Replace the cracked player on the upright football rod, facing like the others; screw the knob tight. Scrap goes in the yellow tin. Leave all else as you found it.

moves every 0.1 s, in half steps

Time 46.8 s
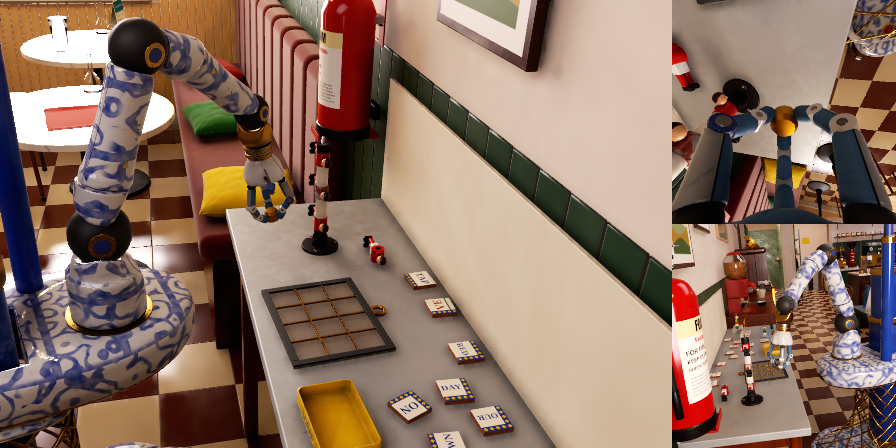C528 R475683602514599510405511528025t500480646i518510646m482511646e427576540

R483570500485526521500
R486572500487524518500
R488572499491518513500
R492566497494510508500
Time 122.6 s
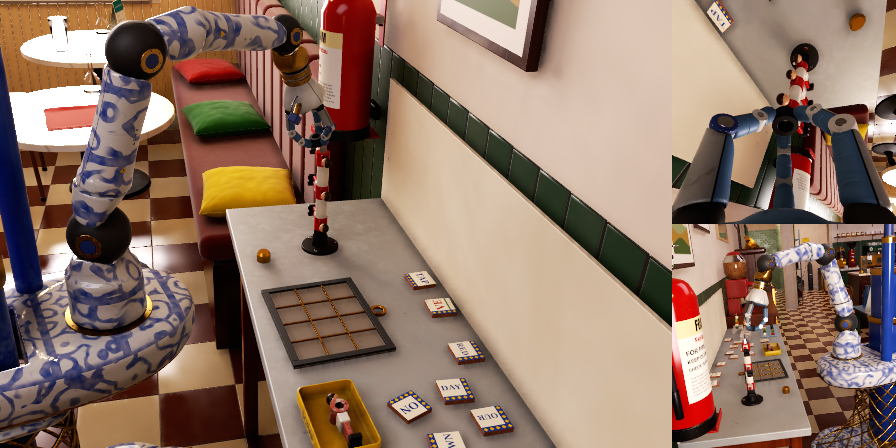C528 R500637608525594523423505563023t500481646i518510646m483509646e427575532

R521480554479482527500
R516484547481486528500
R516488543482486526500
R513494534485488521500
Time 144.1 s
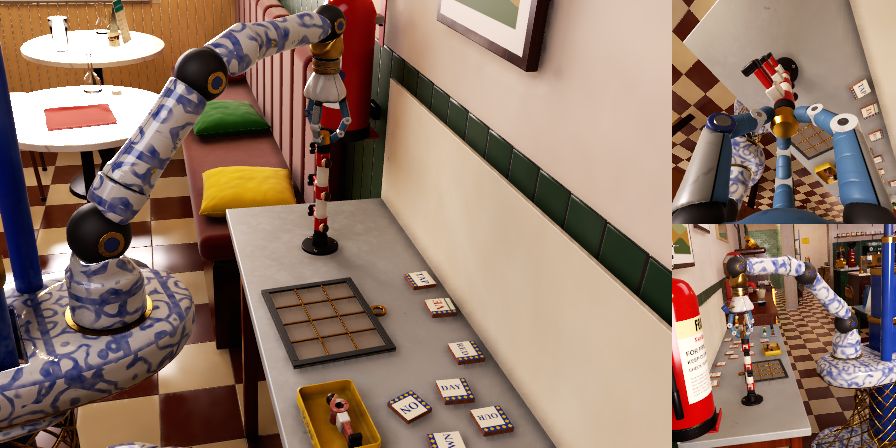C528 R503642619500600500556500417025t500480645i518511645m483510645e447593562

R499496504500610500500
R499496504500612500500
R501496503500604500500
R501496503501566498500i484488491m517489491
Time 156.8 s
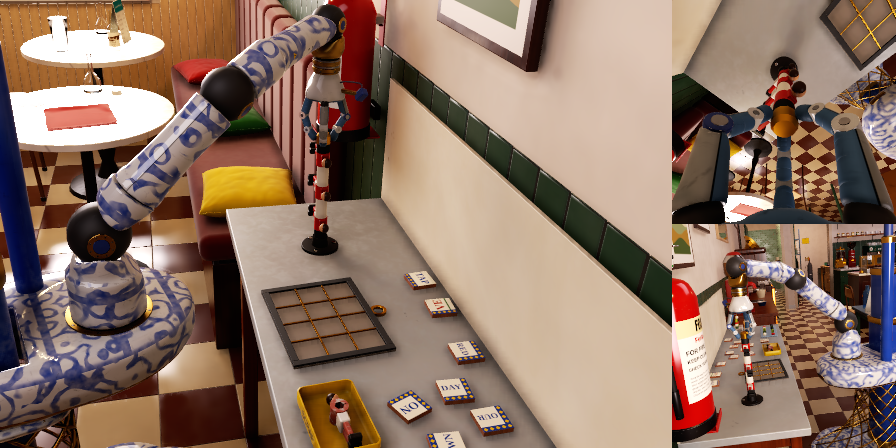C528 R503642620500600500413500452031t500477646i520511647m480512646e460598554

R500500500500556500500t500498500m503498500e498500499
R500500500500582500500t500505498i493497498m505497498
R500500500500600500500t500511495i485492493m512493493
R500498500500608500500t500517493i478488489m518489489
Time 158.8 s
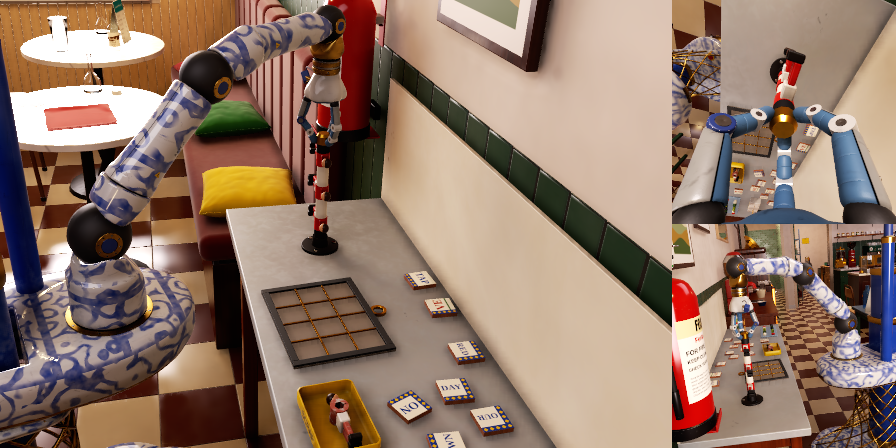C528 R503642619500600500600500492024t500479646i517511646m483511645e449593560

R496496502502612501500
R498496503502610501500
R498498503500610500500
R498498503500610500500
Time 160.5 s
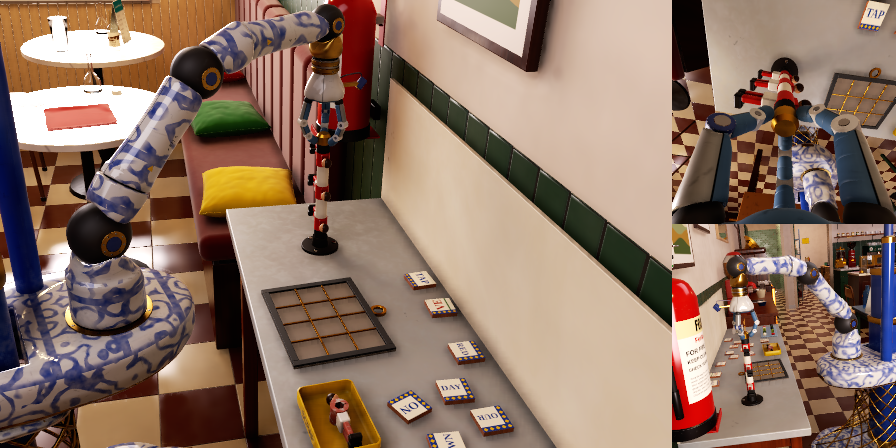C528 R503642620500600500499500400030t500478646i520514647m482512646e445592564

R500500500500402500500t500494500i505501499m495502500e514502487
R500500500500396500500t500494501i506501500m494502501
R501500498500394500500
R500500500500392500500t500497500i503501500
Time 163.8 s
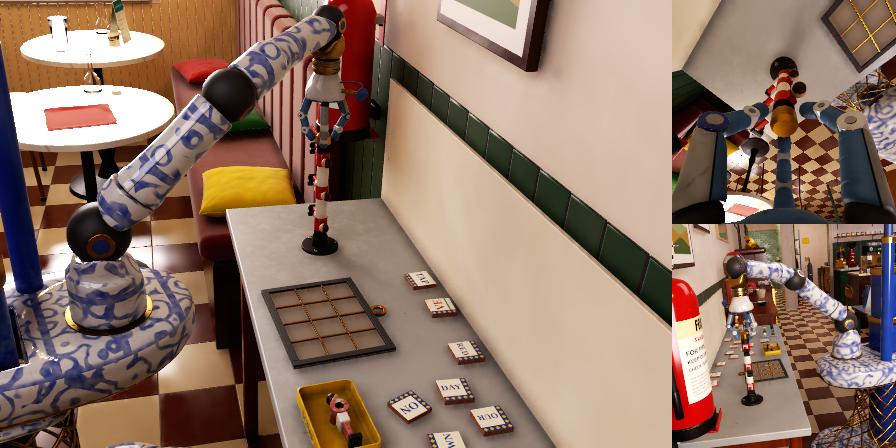C528 R503642620500600499415500448039t500473646i524514646m477513646e460599554

Rt500507498i491495497m508495497
R500500500500504500500t500502500i499499500m501499500
Rt500504501i497498501m503498501
R500498500500510500500t500501500i498499500m502499500
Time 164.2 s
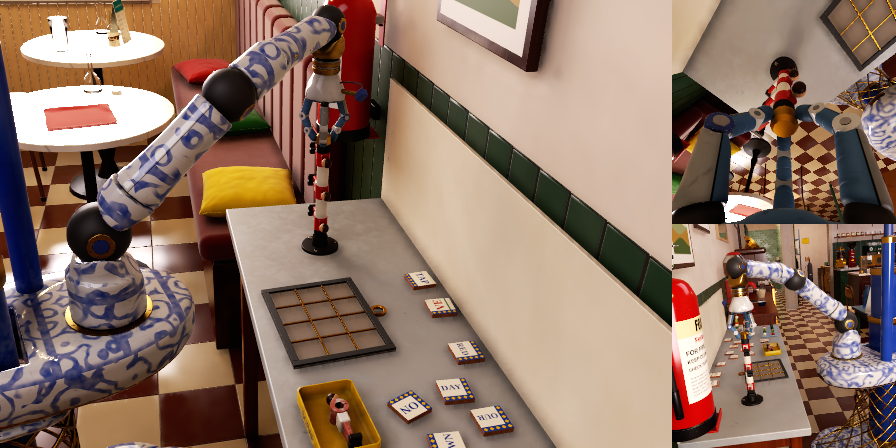C528 R503642620500600500414500450030t500478646i520512646m480511646e460599554

R500500500500530500500t500510495i486492493m513493493
R500500500500556500500t500518490i476487485m523487485
R500498500500582500500t500521488i474486482m525485483
R498498499500598500500t500517491i477488486m521487487
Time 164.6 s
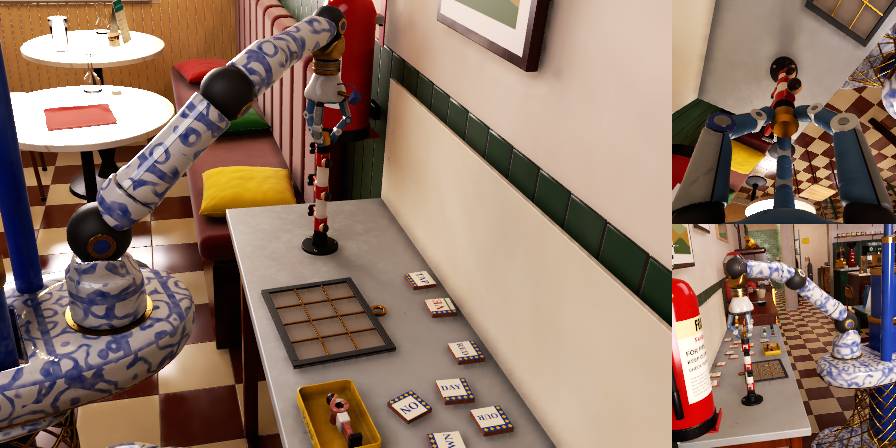C528 R503642620500600500401500484024t500480645i519510645m483510645e459598554

R498496499500606500500t500514494i481490490m516490491
R498496499500608500500t500516492i479489488m519489489
R498496499500608500500t500518490i476487485m522488486
R498496499500610500500t500520489i475486484m523487485
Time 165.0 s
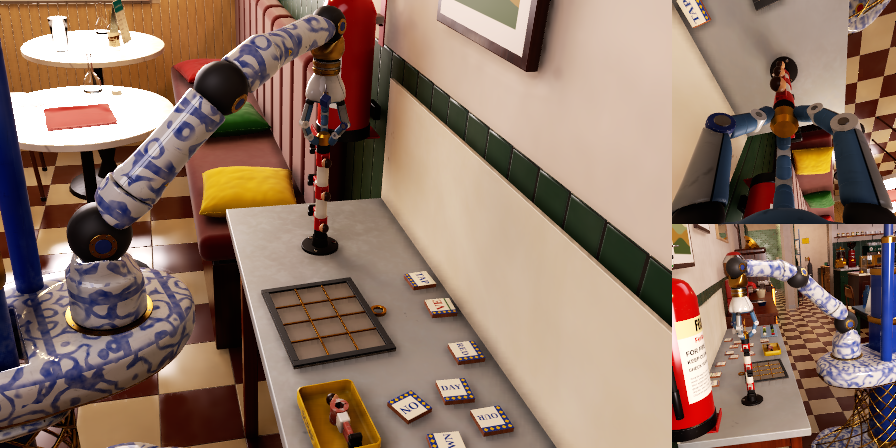C528 R503642620500600500418500557024t500480645i518510645m483509645e456596555

R498496499499608502500
R496496499499608502500t500519490
R496496499500608500500
R496496499500608500500e492496504
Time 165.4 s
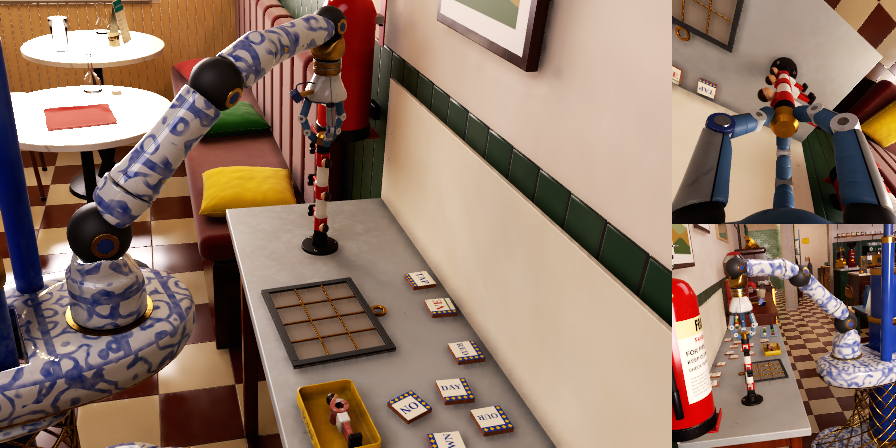C528 R503642620500600500482500598024t500480645i518510645m483509645e454595557

R497496501500608500500
R496496502500608500500
R496496502500608500500
R496496502502608501500
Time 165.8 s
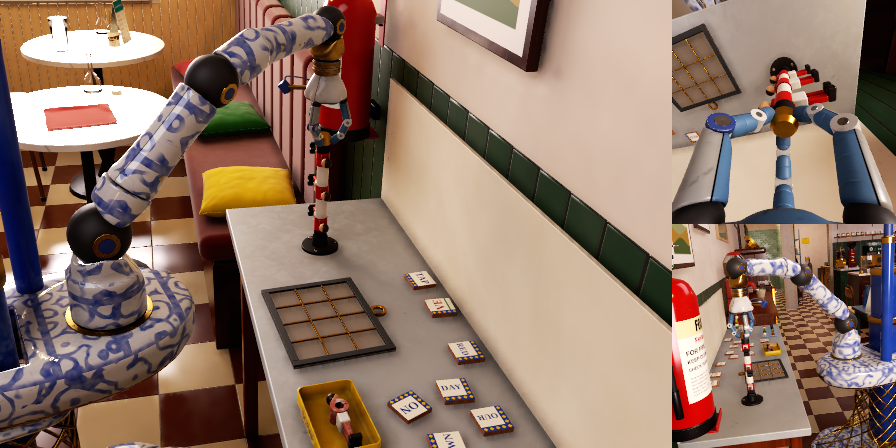C528 R503642619500600500557500582024t500480645i518510645m483509645e452594558

R496496502502608501500
R496496502500608500500
R497496505500608500500
R497496505500606500500
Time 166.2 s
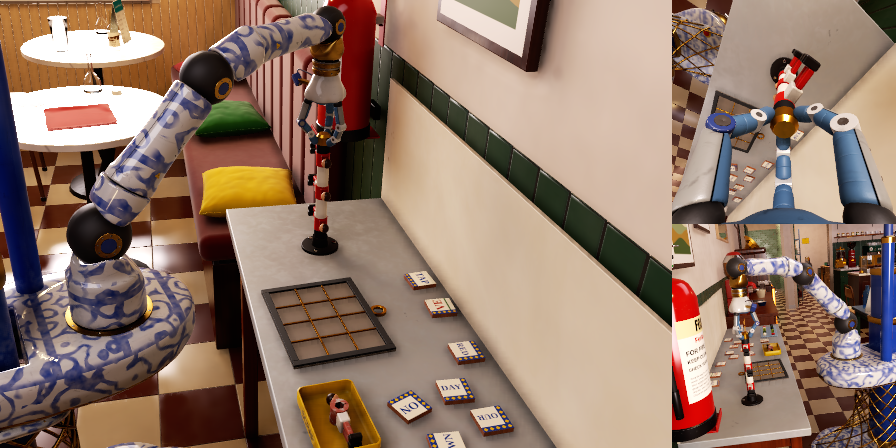C528 R503642619500600500598500518024t500480645i518510645m483509645e449593560

R497496505502600501500
R498496503502590501500
R499496504500582500500
R499496504500576500500
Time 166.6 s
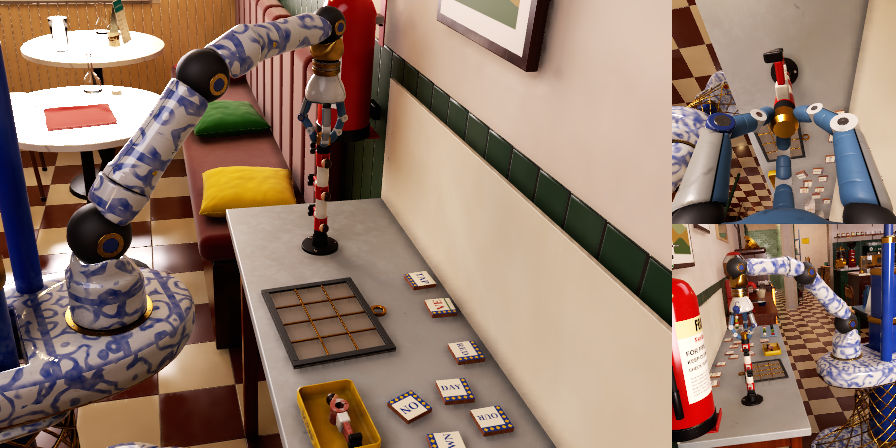C528 R503642619500600500589500454024t500480645i518510645m483509645e448593561

R499496504500570500500
R499496504500564500500
R499496504501560498500
R499496504501558498500
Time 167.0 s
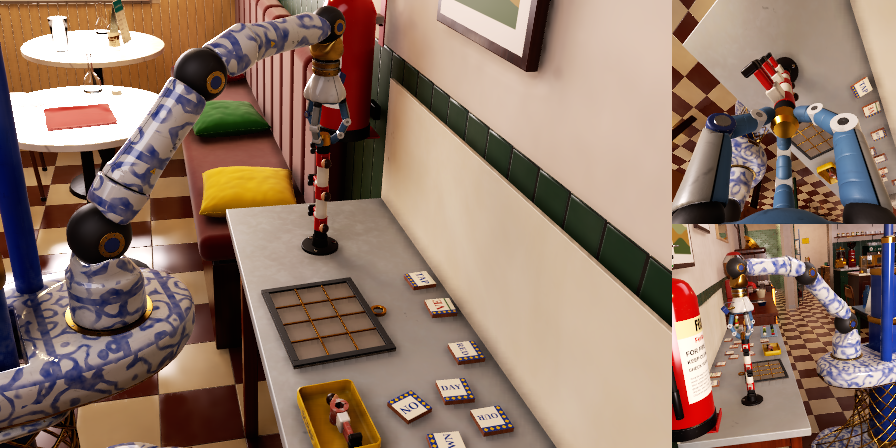C528 R503643619500600500557500418024t500480645i518510645m483510645e446592563

R499496504500556500500e502502501
R501496503502554501500
R501496503502552501500
R501496503500550500500
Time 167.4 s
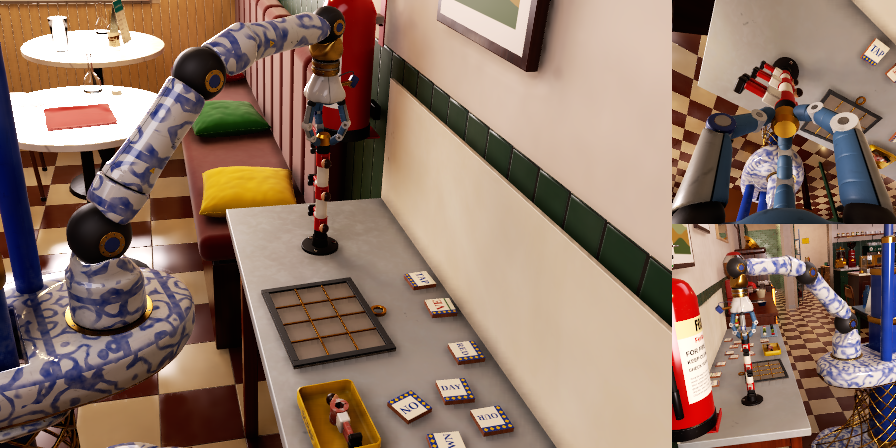C528 R503643619499600500522500402024t500481645i520509645m484511645e446592563

R502496504500546500500i473487483m521485486
R503496502501544498500
R502496501501542498500i472488483m519484486
R502496501500538500500
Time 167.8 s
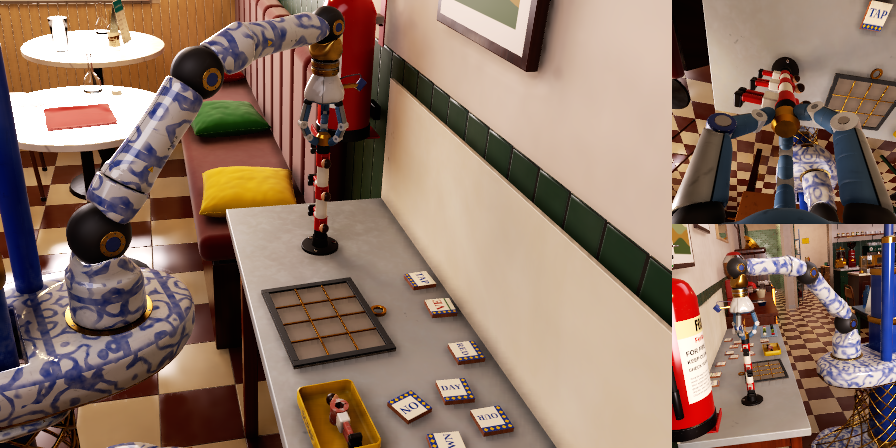C528 R502643620500600500490500400024t500481645i520509645m485512645e445592564

R503496502500524500500
Ri472490484m518483487
hold
hold
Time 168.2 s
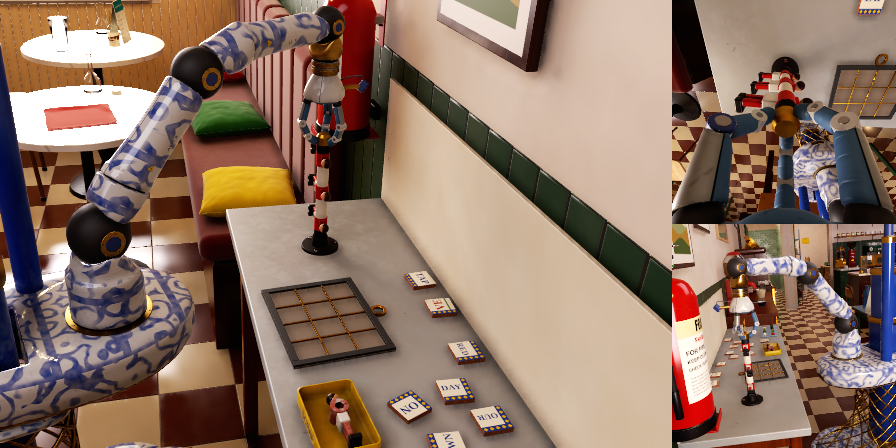C528 R502643620500600500480500402024t500481645i520509645m485512645e445592564

Rt500510495i484494493m510491494
Rt500499500i500499500m501500500
Ri501500500m499500500
Rt500498500i501500500m499500500
Rt500498500i501501500m499500499
R500496500t500497500i502501500m499500499
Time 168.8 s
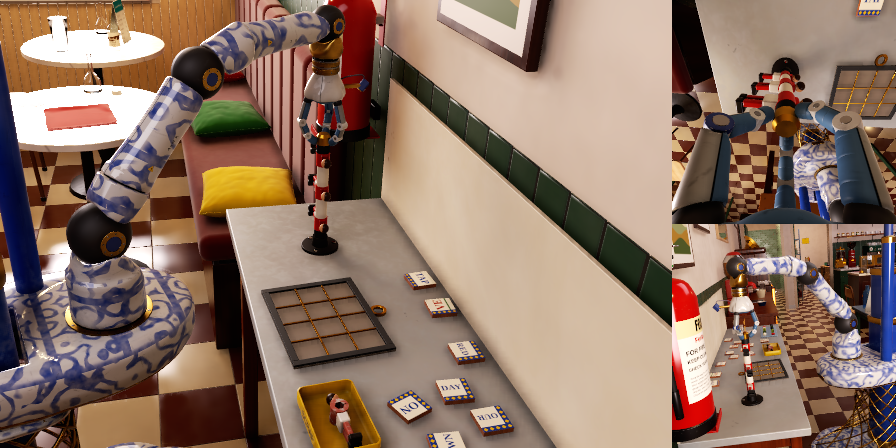C528 R503642620500600500480500402030t500478645i522510646m483514646e445592564

R498480499t500491501i507505500m491503500
R498460499t500485501i512509500m482507500
R496442495501498498500t500481501i515511500m480509501
R490434490503494495500t500482501i514510501m483508501
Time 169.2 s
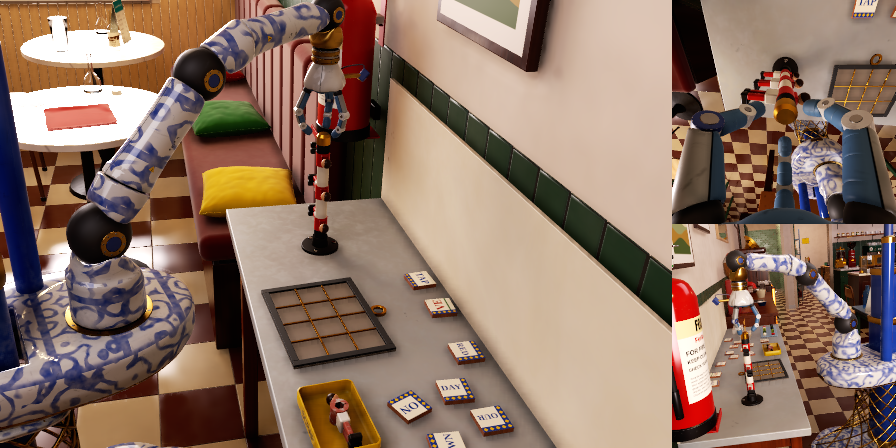C528 R503635620500600500480500402057t500464646i532517646m469519646e446593565

R478442480506486487500
R466458469511478481500
R460470463512474479500
R460472460513474477500t500499500
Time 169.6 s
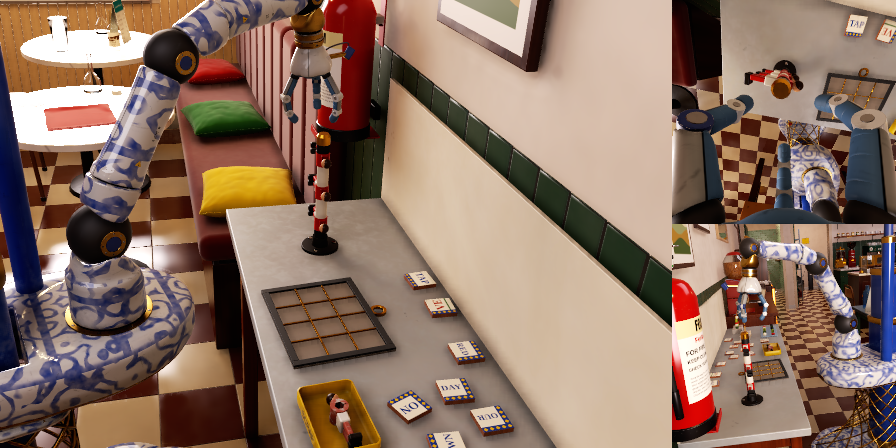C528 R497625614511599508494509401079t500453647i541523647m459524646e433582554

R461474461513474477500
R459472462513474477500
R460474463512476479500
R463476465513478482500
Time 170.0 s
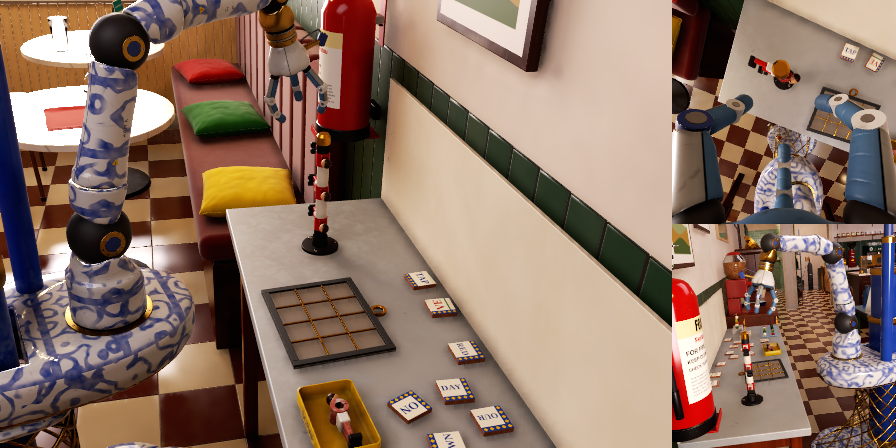C528 R489620607525595521515517403079t500452647i541523647m459524646e416573537

R472482473509482487500
R482488480505488489500
R491494492
R498496496501498498500
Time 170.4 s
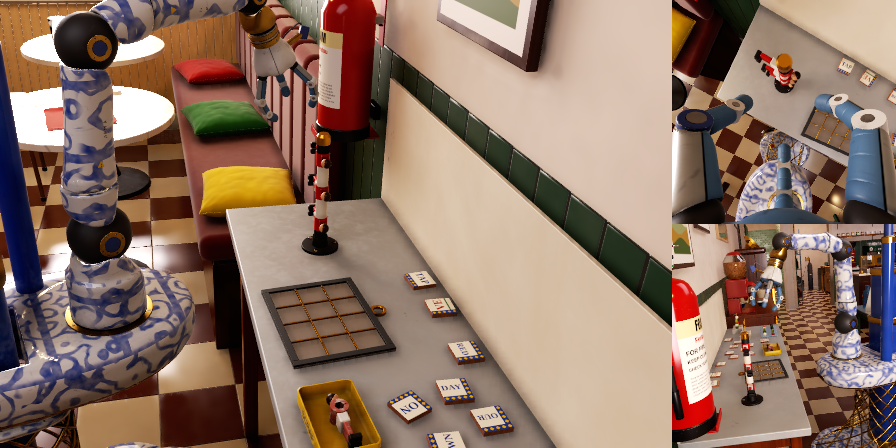C528 R485617602530591528525520405079t500452647i541524647m459524646e408572530

hold
hold
R505502506496494502500t500503500i497499500m502498500
R512506511492486504500t500509500i492496500m507496500
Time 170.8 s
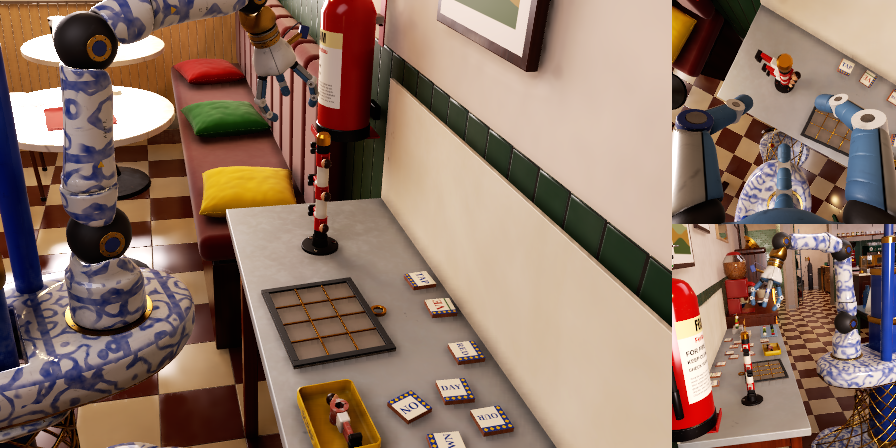C528 R485617603529591528527520406079t500453647i541523647m459524646e408572530

R521514519488476506500t500512500i489494500m510494500
R526516523485470507500t500512500i489494500m510494500
R528518527484468506500i490494500m510494500
R528518527483468507500t500506500i495497500m504497500
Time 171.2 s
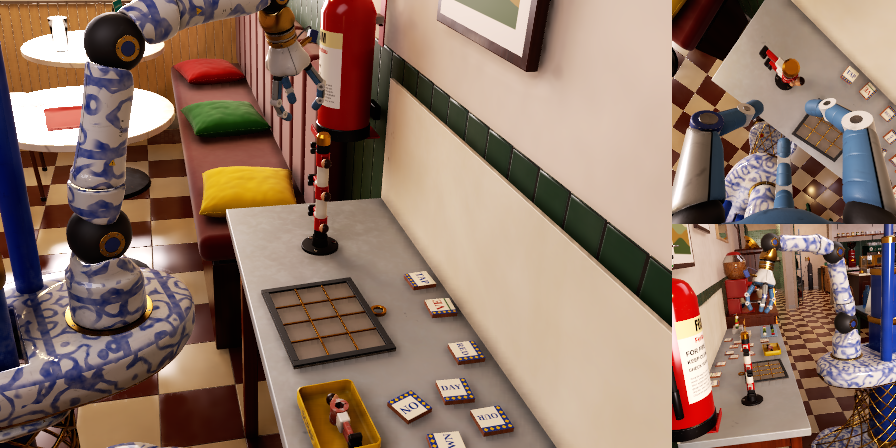C528 R490620607520595523544512411053t500466647i530517647m470518647e418574538

R528518527483466507500t500504500i496498500m504498500
R529518528484466509500t500505499i495497498m504498499
R529518528485468507500t500510497i488493495m511494496
R528518527484468506500t500500499i500500499m501499500
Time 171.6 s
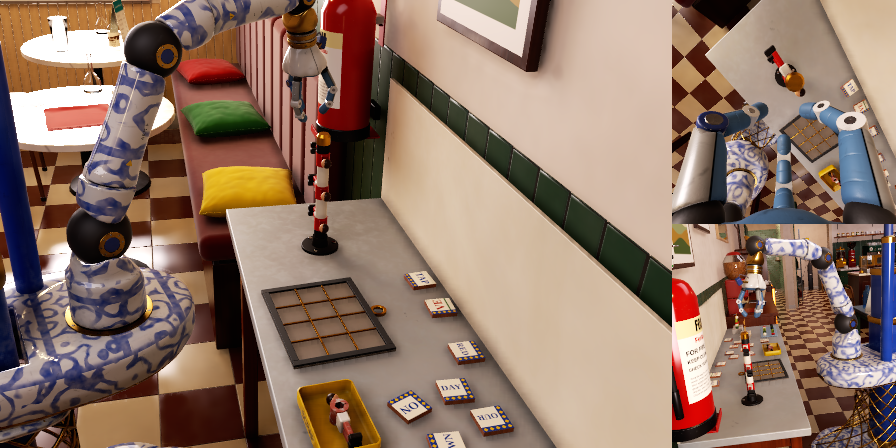C528 R495624613509598515564505423039t500472646i523513645m476514645e431579549

R528518527483466507500t500498501i503502501
R528520527483466507500
R528524527484468506500t500498501
R523532523487472505500
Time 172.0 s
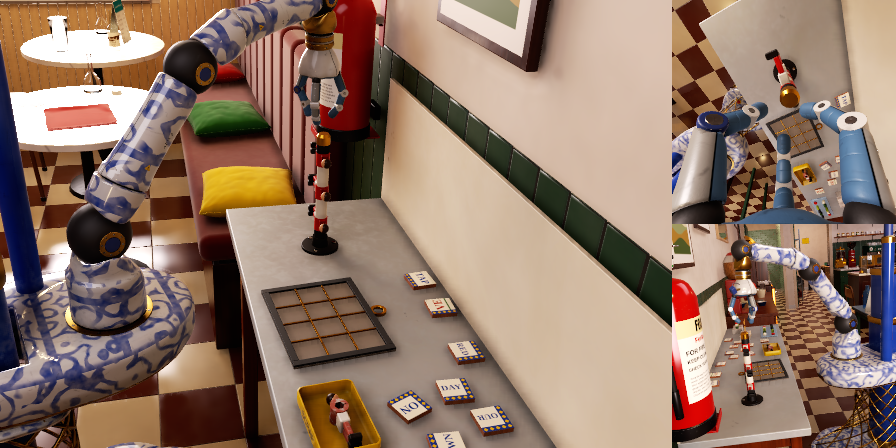C528 R501628618502600504580501441043t500470647i525515646m475514646e444590561

R515546513492482504500
R507558505
R501554498
R500540500
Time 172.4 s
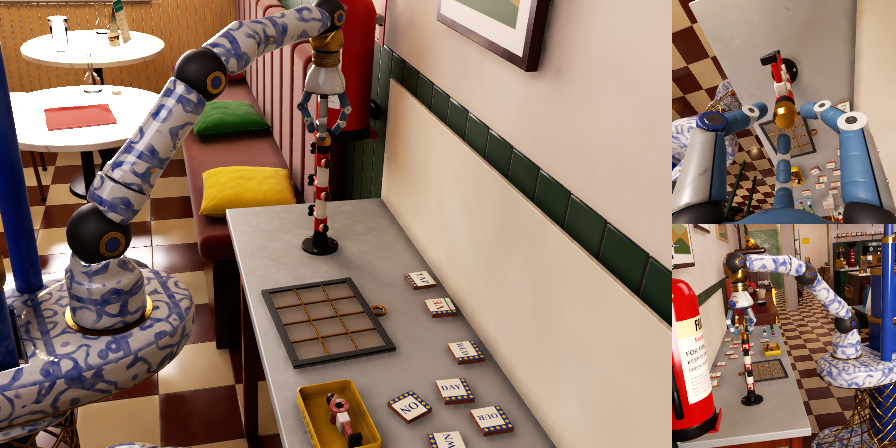C528 R503639620500600500585500447043t500470647i525515646m474515646e446593563

R500520500500500500500
R500506500
hold
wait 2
R501500498t500506500i496497500m504498500
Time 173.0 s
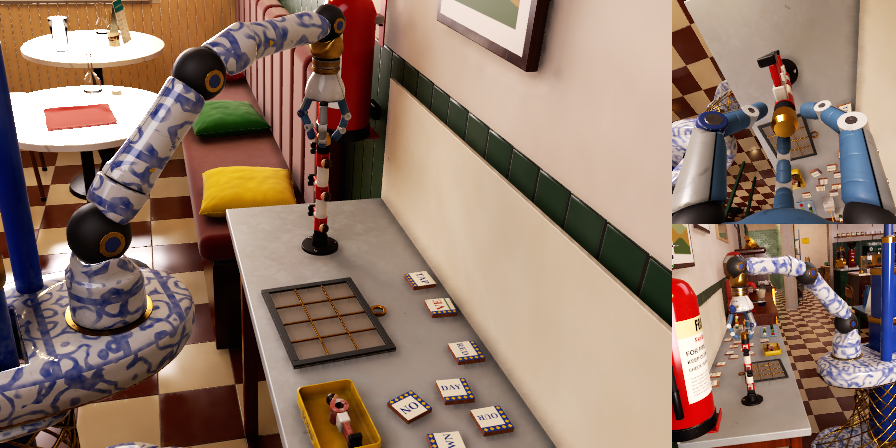C528 R503642620500600500585500447043t500470647i525515646m474515646e446592563

R501500498500502500500t500511500i491495500m509495500
Rt500504500i497498500m503499500
R500500500500502500500t500508497i490494496m511494496
R500500500500504500500t500518492i478487488m522487488
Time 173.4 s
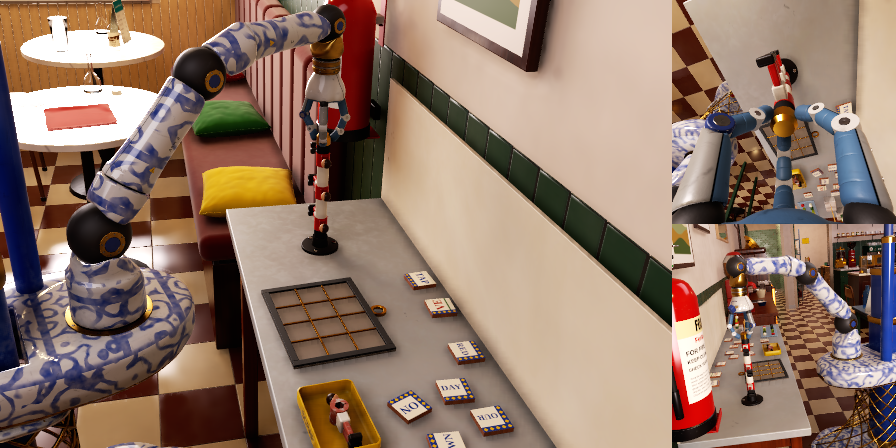C528 R503642619500600500584500446027t500479646i519511645m481511646e446592563

R498500499500508500500t500527485i468481477m532481477
R498498499500516500500t500526485i468482477m532481477
R500498500500524500500
R500498500500528500500
